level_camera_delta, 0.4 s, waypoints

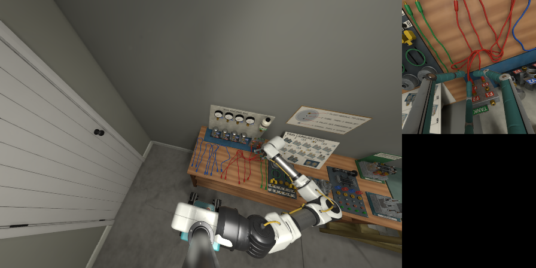R 474 1029 423, 5 98 18, -41 -15 90, 23, tips 0 -18 200, 16 9 200, -15 9 200. Base. Camera 1183, -1 86 51, 100 1 0

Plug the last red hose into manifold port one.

R439506467489433492501t500500500i500500500m499500500 B500500500
